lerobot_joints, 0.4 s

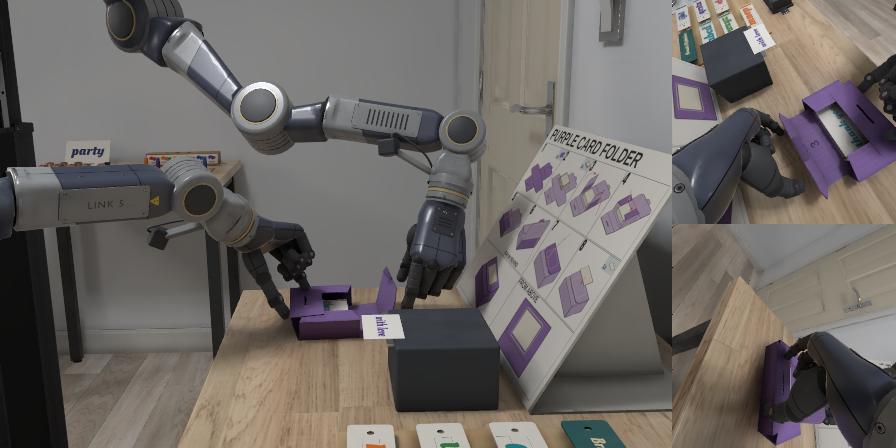R joints 31 43 -94 89 58 -38 -55, 433 85 42, 41 19 -89, -18 98 13, 49, tips 14 3 124, 15 90 125, 7 44 74, -10 40 66, -21 38 59. L joints -4 62 35 24 -7 -93 -67, 574 159 44, -44 12 -89, -39 87 31, 48, tips 15 -4 125, 15 -90 125, 6 -44 74, -10 -40 66, -21 -39 60. Torso joints 582. Base. Camera 937 -733 363, -46 86 -22, 89 46 -2
{"right_j1.pos": 31.2, "right_j2.pos": 42.7, "right_j3.pos": -93.9, "right_j4.pos": 89.0, "right_j5.pos": 58.0, "right_j6.pos": -37.7, "right_j7.pos": -54.6, "right_grip.pos": 51, "right_thumb_x.pos": 14.4, "right_thumb_y.pos": 3.2, "right_thumb_z.pos": 124.4, "right_index_x.pos": 15.0, "right_index_y.pos": 90.1, "right_index_z.pos": 125.0, "right_middle_x.pos": 6.6, "right_middle_y.pos": 43.7, "right_middle_z.pos": 74.3, "right_ring_x.pos": -9.6, "right_ring_y.pos": 40.4, "right_ring_z.pos": 65.6, "right_little_x.pos": -21.4, "right_little_y.pos": 38.5, "right_little_z.pos": 59.4, "left_j1.pos": -4.0, "left_j2.pos": 61.9, "left_j3.pos": 35.0, "left_j4.pos": 23.6, "left_j5.pos": -7.2, "left_j6.pos": -92.9, "left_j7.pos": -66.5, "left_grip.pos": 50, "left_thumb_x.pos": 15.1, "left_thumb_y.pos": -3.7, "left_thumb_z.pos": 124.8, "left_index_x.pos": 15.0, "left_index_y.pos": -90.1, "left_index_z.pos": 125.3, "left_middle_x.pos": 6.3, "left_middle_y.pos": -43.5, "left_middle_z.pos": 74.3, "left_ring_x.pos": -9.8, "left_ring_y.pos": -40.3, "left_ring_z.pos": 66.1, "left_little_x.pos": -21.5, "left_little_y.pos": -39.1, "left_little_z.pos": 59.7, "t1.pos": 581.9, "forward.pos": 0.0, "left.pos": 0.0, "turn_left.pos": 0.0}

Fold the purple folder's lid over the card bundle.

{"right_j1.pos": 31.0, "right_j2.pos": 42.7, "right_j3.pos": -93.8, "right_j4.pos": 88.9, "right_j5.pos": 57.9, "right_j6.pos": -37.8, "right_j7.pos": -54.5, "right_grip.pos": 49, "right_thumb_x.pos": 14.3, "right_thumb_y.pos": 3.6, "right_thumb_z.pos": 124.7, "right_index_x.pos": 15.7, "right_index_y.pos": 89.0, "right_index_z.pos": 124.9, "right_middle_x.pos": 6.6, "right_middle_y.pos": 43.8, "right_middle_z.pos": 74.5, "right_ring_x.pos": -9.6, "right_ring_y.pos": 40.4, "right_ring_z.pos": 65.0, "right_little_x.pos": -21.2, "right_little_y.pos": 38.5, "right_little_z.pos": 59.4, "left_j1.pos": -3.8, "left_j2.pos": 60.8, "left_j3.pos": 35.5, "left_j4.pos": 23.3, "left_j5.pos": -6.3, "left_j6.pos": -91.5, "left_j7.pos": -68.2, "left_grip.pos": 50, "left_thumb_x.pos": 15.1, "left_thumb_y.pos": -3.7, "left_thumb_z.pos": 124.8, "left_index_x.pos": 14.9, "left_index_y.pos": -90.2, "left_index_z.pos": 125.3, "left_middle_x.pos": 6.3, "left_middle_y.pos": -43.5, "left_middle_z.pos": 74.6, "left_ring_x.pos": -9.8, "left_ring_y.pos": -40.3, "left_ring_z.pos": 66.2, "left_little_x.pos": -21.3, "left_little_y.pos": -39.1, "left_little_z.pos": 59.7, "t1.pos": 581.9, "forward.pos": 0.1, "left.pos": 0.1, "turn_left.pos": 0.0}
